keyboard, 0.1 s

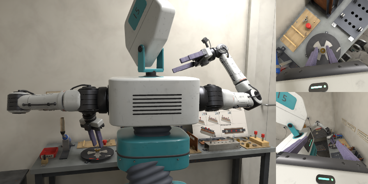R 211 -15 1072, -92 31 -22, -10 36 93, 128. L -226 423 1108, 15 94 30, 87 1 -49, 36. Base. Camera 485, 0 11 99, 100 0 0

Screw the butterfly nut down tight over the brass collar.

L> d1 r2 w11 e8 j3 z4
